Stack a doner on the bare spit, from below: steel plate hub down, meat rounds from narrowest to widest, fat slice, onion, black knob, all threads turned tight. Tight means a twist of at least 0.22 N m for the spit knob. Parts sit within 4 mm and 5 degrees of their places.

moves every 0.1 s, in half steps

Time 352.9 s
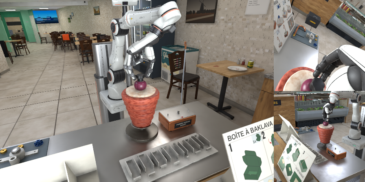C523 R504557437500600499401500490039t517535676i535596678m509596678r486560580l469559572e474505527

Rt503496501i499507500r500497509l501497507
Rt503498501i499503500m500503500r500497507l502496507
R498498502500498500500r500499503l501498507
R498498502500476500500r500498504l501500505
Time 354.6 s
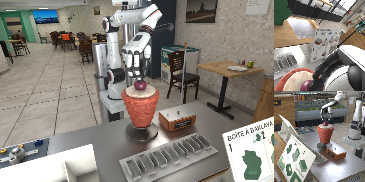C523 R504557437500600499442499419036t521534677i534591679m509592679r486557593l469556584e457501549

Rt502521494i498490496m500492496r500500496l501501496
Rt503530491i498485495m500487495
R498498502r500500496l501501496
R498498502500502498500i498484495m499487495r499500496l501501497
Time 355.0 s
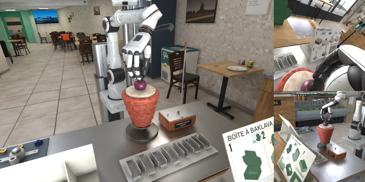C523 R504557437500600499442499419032t521538676i534590678m509592678r486557589l470557580e457501549

R498498500500522498500t502527493i497485496r499500496l501501497
R498498502500548498500t502520495i498489497m500491497r500501496l500501497
R498498502502570500500t504523494i498488496m500489496r500501496l500500497
R497500504502586500500t508526493i497487496m499487495r500501496l500501497
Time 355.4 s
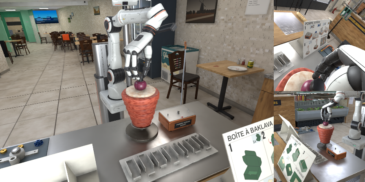C523 R504557437501600499420500441031t515538676i535589678m509592678r486558584l470558576e462502542

R500500502502584498500t511529492i496486496m499485495l500501497
R499500504502574498500t516528492i496487496m499485494r499502498
R497502506504548499500t518527493m499483494r499502498l500501498
Rt521527493
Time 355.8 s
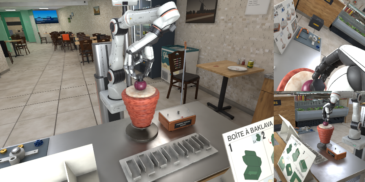C523 R504557436500600497401500487029t508540675i535588678m510593678r486559580l469559573e472505529

Rt524527493m498483493r500502499
hold
Rt521524494i497489496m499486494
Rt510510499i498495499m500494498r500499500
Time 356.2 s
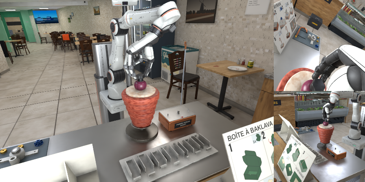C523 R504557437500600498401500487029t508540675i536588678m509593678r486561580l469560572e473505528

Rt500499500i499500500m501500500
Ri499501500m501501500
Rt500498500i499501500m500501500
Rt500498500i500501500m500502500
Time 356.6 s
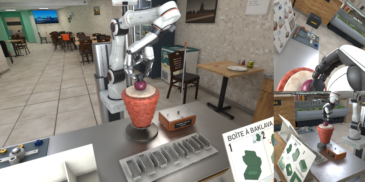C523 R504557437500600499401500488034t507538675i535591678m509596678r486560580l469560572e473505528

R499502504502502500500t501495500i500504499m500504500r500500501l500500501
Rt507491501i500513499m500510499r500497504l500499502
Rt510493501i499514499m500507499r500498509l501497507
Rt509496501i498509500m500503500r500499506l502495507
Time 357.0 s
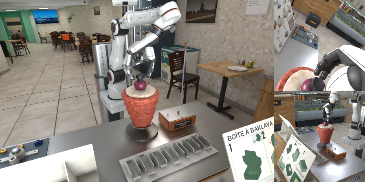C523 R504557437500600499401500489053t516530676i535604677m509604678r486557586l469557577e474505527

Rt506499501i498501501r500500504l501498507
Rt504500501r500500503l500501504
Ri500498500l500501504
Rr500500503
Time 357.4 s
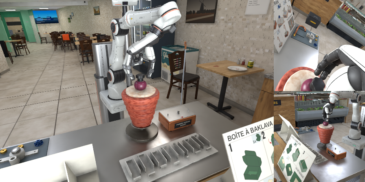C523 R504557437500600500401500489053t521529677i534603678m509604678r486558590l469556583e474505527

Rr500500503
Rt501499500i500502500m500501500r500500503l501499501
Rt501493500i500507500m500507500
Rt500491500i500508500m500508500
